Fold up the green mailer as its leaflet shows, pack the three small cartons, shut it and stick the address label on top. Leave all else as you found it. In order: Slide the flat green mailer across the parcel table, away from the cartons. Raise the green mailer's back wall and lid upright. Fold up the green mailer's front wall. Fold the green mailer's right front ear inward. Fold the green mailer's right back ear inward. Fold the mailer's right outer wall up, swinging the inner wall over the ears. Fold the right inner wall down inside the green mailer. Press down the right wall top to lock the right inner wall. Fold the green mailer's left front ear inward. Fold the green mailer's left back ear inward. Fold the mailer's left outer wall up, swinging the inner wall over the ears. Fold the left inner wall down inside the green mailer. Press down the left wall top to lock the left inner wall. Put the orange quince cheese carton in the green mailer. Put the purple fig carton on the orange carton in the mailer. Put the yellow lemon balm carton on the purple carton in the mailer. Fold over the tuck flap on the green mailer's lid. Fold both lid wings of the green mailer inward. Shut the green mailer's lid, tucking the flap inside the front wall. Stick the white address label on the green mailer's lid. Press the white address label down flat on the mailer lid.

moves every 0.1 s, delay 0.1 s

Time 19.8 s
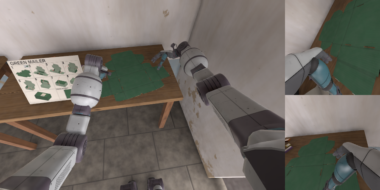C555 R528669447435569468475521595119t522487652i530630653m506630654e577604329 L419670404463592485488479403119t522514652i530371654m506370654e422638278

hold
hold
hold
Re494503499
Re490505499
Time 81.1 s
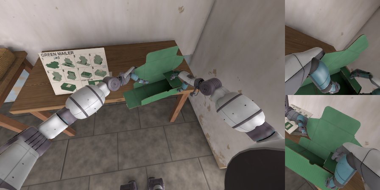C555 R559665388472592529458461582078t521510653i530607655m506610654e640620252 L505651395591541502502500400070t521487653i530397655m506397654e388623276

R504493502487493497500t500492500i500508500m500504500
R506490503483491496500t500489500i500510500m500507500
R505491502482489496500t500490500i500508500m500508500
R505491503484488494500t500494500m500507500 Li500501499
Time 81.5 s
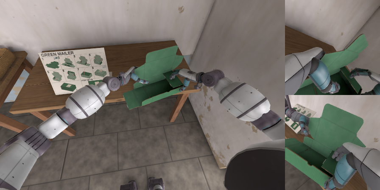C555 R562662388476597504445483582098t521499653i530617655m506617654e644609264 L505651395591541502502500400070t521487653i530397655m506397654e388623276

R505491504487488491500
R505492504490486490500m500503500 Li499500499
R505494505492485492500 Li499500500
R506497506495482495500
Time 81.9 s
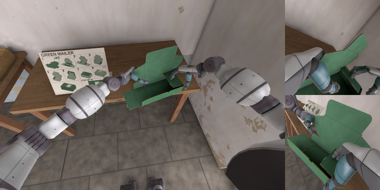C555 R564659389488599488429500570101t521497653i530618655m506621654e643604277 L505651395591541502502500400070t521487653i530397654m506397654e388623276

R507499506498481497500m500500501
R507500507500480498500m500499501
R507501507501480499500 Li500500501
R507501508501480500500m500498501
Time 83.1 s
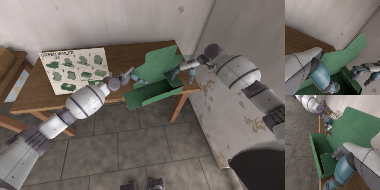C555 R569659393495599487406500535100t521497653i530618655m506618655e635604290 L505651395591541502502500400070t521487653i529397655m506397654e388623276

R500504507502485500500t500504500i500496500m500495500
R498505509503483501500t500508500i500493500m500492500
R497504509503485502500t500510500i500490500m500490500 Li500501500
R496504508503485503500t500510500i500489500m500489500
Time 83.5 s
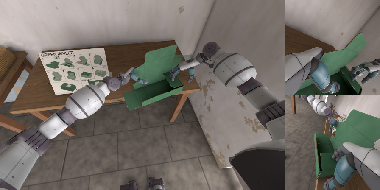C555 R568660396495599490401497514086t521504654i530611655m506610654e630605296 L505651395591541502502500400070t521487653i530396654m506397654e388623276

R496504508503485504500t500510500i500489500m500489501
R496505507503486505500t500510500i500490500m500488501
R497505507502486507500t500509500i500489500m500489501
R496505507502486508500t500509500i500494500m500495500
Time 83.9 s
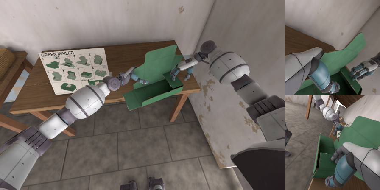C555 R567661399489599493401488493061t522516654i530598655m506597655e623606302 L505651395591541502502500400070t521487653i530397654m506397654e388623276

R496506507501486509500t500509500i500495500m500494500
R496506507500486510500t500501499i500497499m500498499
R496506506499486511500t501512498i500488498m500493499 Li499501501
R495506506499486512500t502525495i500480496m500490498
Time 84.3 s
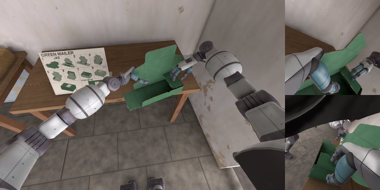C555 R565663402475596490407474474047t522523653i530591654m506591654e614606310 L505651395591541502502500400070t521487653i530397654m506397654e388623276

R495507505498487512500t502528494i500480496m500490498
R494507504499492505500t499493501i500508501m499504501
R493508502502497496500t498483503i500515503
R494509500504499491500t498478504i500517503 Li501499499
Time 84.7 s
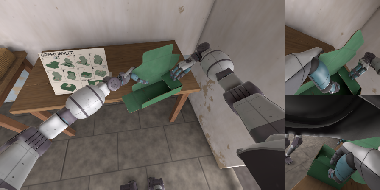C555 R562666403470595487413468462042t521527653i530590655m506590653e606604317 L505651395591541502502500400070t521487653i529398655m506397654e388623276

R495510499503500492500t499491501i500506501m500504501
R497507500502501494500t500499500i500499500m500502501
Rt501503499
Rm500500501
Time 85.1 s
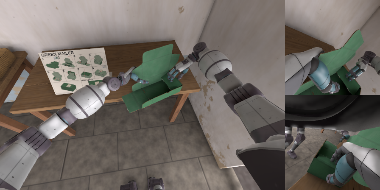C555 R561668403476597490411474462048t521524653i530592655m506593654e607605316 L505651395591541502502500400070t521487653i530396654m506397654e388623276

L500500500
R501503500500500499500t500501500i500497499m500500501
R499508501502499495500t500503501i500494500m501500500
R498513501503498491500m500500499
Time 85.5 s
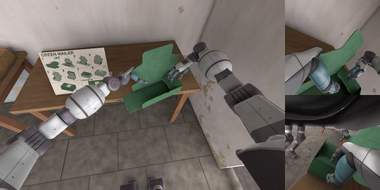C555 R561669403478597490411476461046t522525653i530590654m506594655e607605316 L505651395591541502502500400070t521487653i530396654m506397654e388623276

R498516501505498488500t500504500i500501500m500500499
R500516501505499488500t500505500
R502514500505500489500t500505500
R502512501505501490500
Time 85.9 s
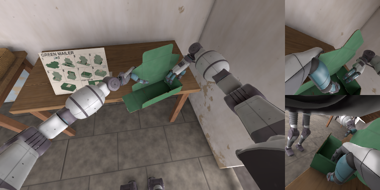C555 R561674404493600496410492458042t522531653i530592655m506594654e608606315 L505651395591541502502500400070t521487653i530396654m506397654e388623276

R502510501504500492500t500504500
R501509501503500494500t499504500i500499500e504498499
R501507501502500496500t499504500i500499500
R502507500502500496500t500504499i500496500m500498500
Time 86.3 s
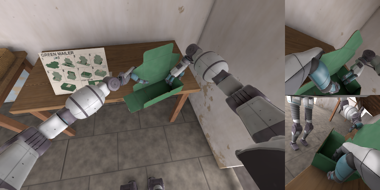C555 R562678404503600501409503458037t521535654i530592655m506594654e609605314 L505651395591541502502500400070t521487653i530396654m506397654e388623276

R502507500502500496500t502518494i500486497m500493498
R502506501t504531488i500477494m500488497
Rt504533486i500477493m500489497
R501502501t504530488i499478494m500491498
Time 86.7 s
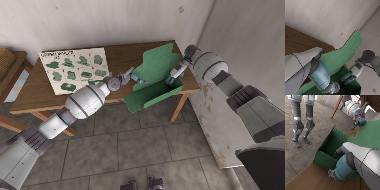C555 R563680404506600502410506458021t522544651i530585653m506587652e609606314 L505651395591541502502500400070t521487653i530396654m506397654e388623276

R501502500500500499500i499479494m500492498
Ri499480494m500492498
Rt502519492i500482494m500494499
R500499500i500481494
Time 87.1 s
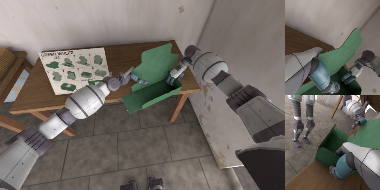C555 R563680404507600502410507458004t523554648i529578652m506580651e609606314 L505651395591541502502500400070t521487653i530396654m506397654e388623276

Rt502520492i500481494m501494499
Rt502522491i500480493m501493498
Ri500479493m501492498
Rt502523490i499479492
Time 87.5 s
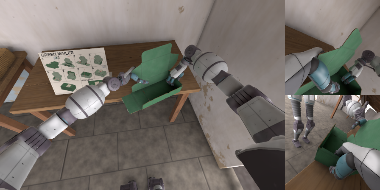C555 R563680404507600502410507458004t523554649i531577653m507579652e609605314 L505651395591541502502500400070t521487653i530396654m506397654e388623276

R500500499i499478492m500491497
R500499498
Rt503524489m500490496
hold
hold
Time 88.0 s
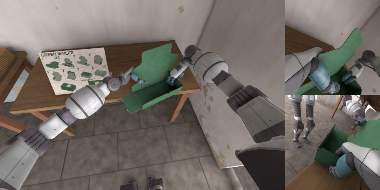C555 R563680404507600502410507458004t523553650i530576653m506578652e610606314 L505651395591541502502500400070t521487653i530396654m506397654e388623276

hold
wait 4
R501500500499500504500
R501499500497500507500
R502499501496500509500t502524489i499478491m500490495
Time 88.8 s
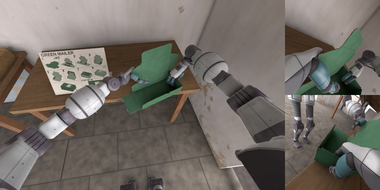C555 R563680404502600500409502458003t523553650i530576653m506578652e609606314 L505651395591541502502500400070t521487653i530396654m506397654e388623276

R502498502496500509500
R502498501495500509500
R501499500496500508500
R500499501498500505500t502523490i500477491m501489495
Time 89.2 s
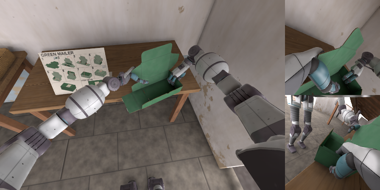C555 R563679404491599495410490458003t523554650i530577653m506578652e605606316 L505651395591541502502500400070t521487653i530396654m506397654e388623276

hold
R499499500502500496500
R498501498504500492500t501522490m500488494 Lt501499501
R497501498505500489500
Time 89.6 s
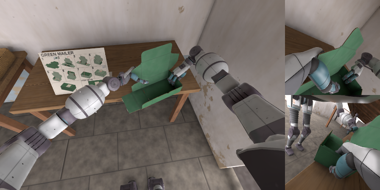C555 R563679404492600496410491458003t523554650i531576654m506578652e607606315 L505651395591541502502500400070t521487653i530396654m506397654e388623276

R497501498505500488500
R498501499504500492500
hold
hold
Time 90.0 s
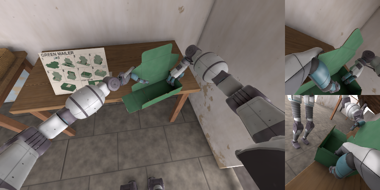C555 R563680404505600502409505458003t523553651i531576654m506577652e609606314 L505651395591541502502500400069t522486654i530396654m506397654e388623276

Lt500501499
Lt499501499
hold
R500500500499500501500
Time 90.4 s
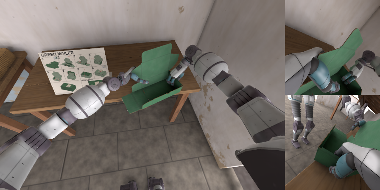C555 R563680404504600502409505458003t523553651i531576654m506577652e609606313 L505651395591541502502500400070t522487653i530396654m506397654e388623276

R501499501498500503500
R502499501497500506500
R502499501497500508500
R502499500496500509500
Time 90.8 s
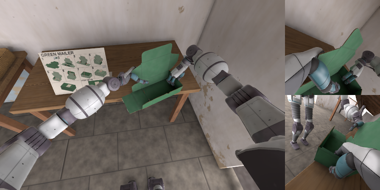C555 R563679404499600499409498458003t523553650i531576654m506577652e608606315 L505651395591541502502500400070t521487653i530396654m506397654e388623276

R501498501496500509500t501522491m501488494
R501498501496500507500
R500499500498500504500
R499500499501500499500
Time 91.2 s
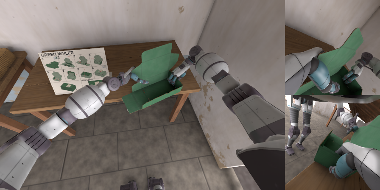C555 R563679404488599494410486458003t523553651i531575654m507577652e605606317 L505651395591541502502500400070t521487653i530396654m506397654e388623276

R498500499503500494500
R497501499505500490500
R497501499506500488500
R498502498505500490500
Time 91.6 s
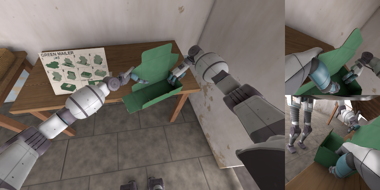C555 R563679404500600500409500458003t523552651i531575654m507577651e608606314 L505651395591541502502500400070t521487653i530396654m506397654e388623276

R499501499502500495500t501525489i498478491m500487494
hold
R501500501500500500500 Lt500499500
hold
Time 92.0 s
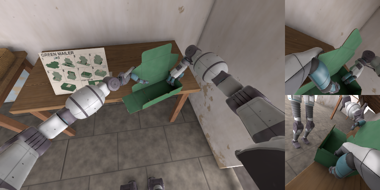C555 R563679404505600502409505458003t522551651i530574653m506576651e609606314 L505651395591541502502500400070t521487653i530396654m506397654e388623276

R501500501500500501500
R501500500498500504500e500497502
R501499501497500507500 Lt500501500
R502499501496500508500
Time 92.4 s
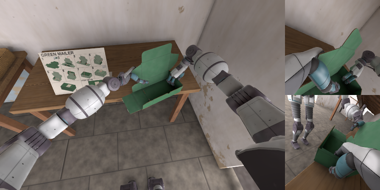C555 R563679404500600500409500458003t522551651i530574653m506576651e609605314 L505651395591541502502500400070t521487653i530396654m506397654e388623276

R502499501496500509500
R502498501496500509500
R501498501497500507500
R500499500498500504500
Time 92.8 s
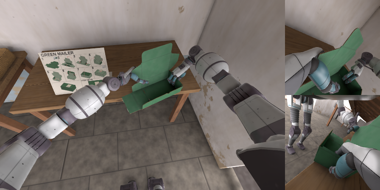C555 R563679404489599494410488458003t522552651i530574654m506576652e605605317 L505651395591541502502500400071t521488653i530396654m506397654e388623276

R499500500500500499500
R498501499503500494500
R498501498505500490500t502524490m501487493
R498501498506500488500
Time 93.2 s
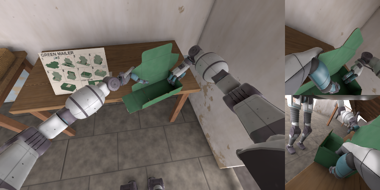C555 R563679404496600497410495458003t522552651i530574654m506576651e607605315 L505651395591541502502500400071t521488653i530396654m506397654e388623276

R498501499505500490500
hold
Rt503526489
hold
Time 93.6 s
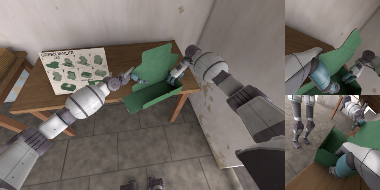C555 R563679404505600502410505457003t522550652i530573653m507575651e609605314 L505651395591541502502500400071t521488653i530396654m506397654e388623276

hold
L486500496t500503500i500497500m500496500
L470500490t500507500i500494500m500493500
L456500483t500510500i500490500m500490500
L453500477t500511500i500489500m500489500
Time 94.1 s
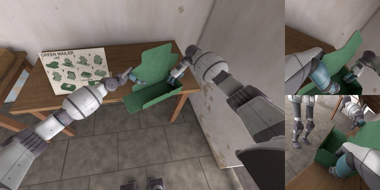C555 R563679404505600502410505458003t522550652i530573653m507575651e609605314 L497651392591541502502500400079t521492653i530392654m506392654e380621271

L451500475t500511500i500489500m500489500
L453499473t500511500i500490500m500489500
L462499468t500511499i499493501m500489500e470489465
L475499462t500510499i500490499m500490500e472488466
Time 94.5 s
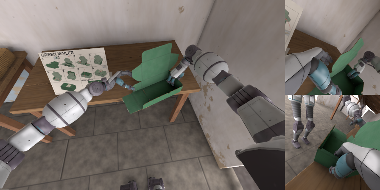C555 R563679404505600502410505458003t522550652i530573653m507575651e609605314 L478651382591541502503500400107t521506653i530378654m506378654e367616257

L496498456m500493500
R500500499500501500500 L514497455499500500500i500496499
R501500498500502500500 L526495468497499501500e503511482
R503500497500503500500 L530494485495498502500e522530485
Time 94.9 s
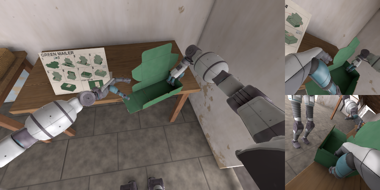C555 R563679404505600502409505458003t522550652i530573653m507575651e610606313 L478650364591542502503499400119t521514652i530370653m506370655e361615246

R503500497500504500500 L531495495494498502500e532536490
R504500496500505500500 L534494501494497503500e537535498
R504500495500506500500 L543493507492495505500e547537509
R505501493500506500500 L551492513490493506500
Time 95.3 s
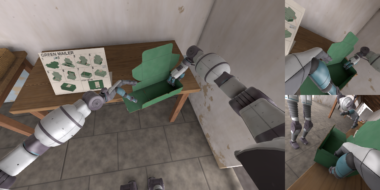C555 R564679402505600501407505464003t522550652i530573653m507575651e613607310 L491648362589545502507491401119t521514652i530371654m506370654e376630245

R506500493500507500500 L554490515489493507500
R507500493500507500500 L555490515489493507500
R506500493500507500500 L555490515489493507500
R505500492500507501500 L555491514489493507500e560510541
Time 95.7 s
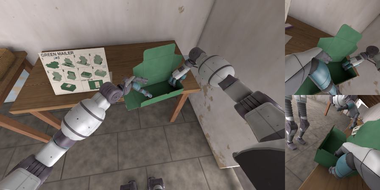C555 R566679399506600501404506472003t522550652i530573653m507575651e618607305 L512645368585553503518477404119t521514652i530371654m506370654e401641258

R505500492501507501500t504527488i499480491m500487493 L555491514489494507500e558504543
R505500493500507500500 L545492511491495506500e549500536
R506501493500507500500 L525496506495497504500e528499520
R506500493500507500500
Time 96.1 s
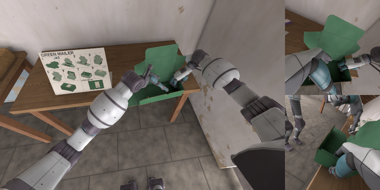C555 R568679396506600500402506482003t522550652i529573653m507575650e622608300 L531642373580560502528465411119t521514652i530371654m506370654e419641271

R505500492500507500500 L499500499
R504500493500506500500 L499499499
hold
hold
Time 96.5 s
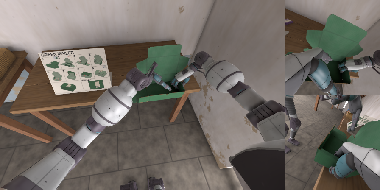C555 R571679393506600500401506491003t522550652i529573653m507575650e627608296 L532642374580560502529465411119t521514652i530371654m506370654e420641272

hold
hold
hold
hold
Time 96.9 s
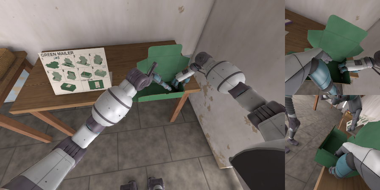C555 R571679393506600500401506491003t522550652i529573653m507575650e626608296 L532642373580560502529465411119t521514652i530371654m506370654e420641271

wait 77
Rt505527488m500489494
Rt504526489i500481492
Rt503520492i500485494m500492496 L511505508
Rt503516494i501488495m500495498 L525511520500501500500
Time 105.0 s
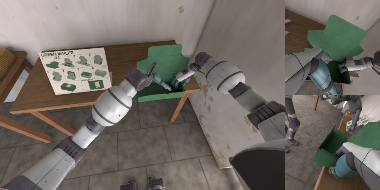C555 R571679394506600500401506491004t522550652i530574653m506575650e627608296 L535643376580560502529465411119t521514652i530371654m506370654e421641272

Rt502514495i500491496m500497499 L537515527
Rt501512496i500492497m500498500 L540514528e535493523
Rt501510497i500493498 L542511524
Rt501509497i500493498m500498500 L543505521501500500500
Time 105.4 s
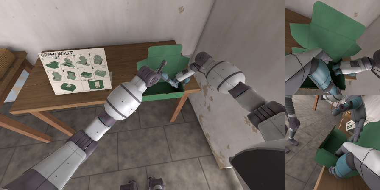C555 R571679393506600500401506491005t522550652i530575654m506576651e626608296 L548648385580560501528465410119t521514652i530371654m506370654e435639281

L544504517
L545502516e535488521
L539502513e521483525
Ri499493498 L530501509e510481525
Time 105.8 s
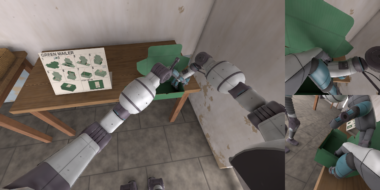C555 R570679393506600500401506491005t522550652i531575654m506576652e626608296 L566649392580560501527465410119t521514652i530371654m506370654e448634289

Rt501508497m500498500 L518503505e502485518
L511504501e500490512
Ri500493498 L505507500e499496506
L502509500
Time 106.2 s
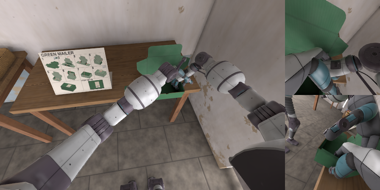C555 R571679394506600500401506491005t522550652i530575654m506576652e626608296 L572651393580560501527466410119t521514652i530371654m506370654e449630295

Ri500494498 L500510501
L500512500
L500512500m497497500
hold
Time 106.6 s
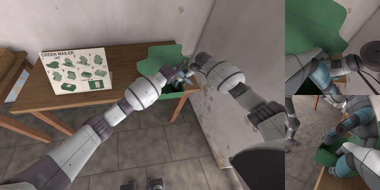C555 R571679394506600500401506491005t522550652i530575654m506576652e626609297 L572653394580560503528468409119t521514652i530371654m510373654e449630294

Lm496495500
Lm495494500
Lm494493500
Lm494492500
Lm493491500
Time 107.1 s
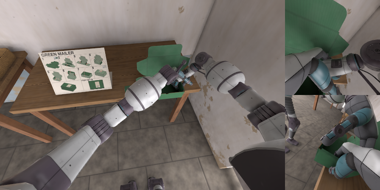C555 R571679394506600500401506491005t522550652i530575654m506576652e626609297 L572653393580560503528469409119t521514652i530371654m511373655e449631294

R500501501 Lm492491500
Lm492491499
Lm491491499
Lm490491499
Lm490491498
Rt501505499i500497499m500499500 Lm489491498
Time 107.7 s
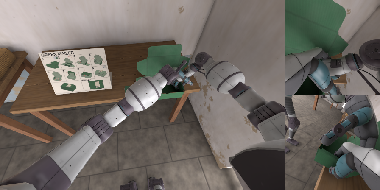C555 R571679394506600500401506491005t522550652i530575654m506576652e626609297 L572653393580560503527469409119t521514652i530371654m509371655e449631294

Rt500501500i500499500m500499500 Lm488491498
Rt500499500i500501500m500501500 Lm488491498
Lm488491498
Rt500499500i500501500m500502500
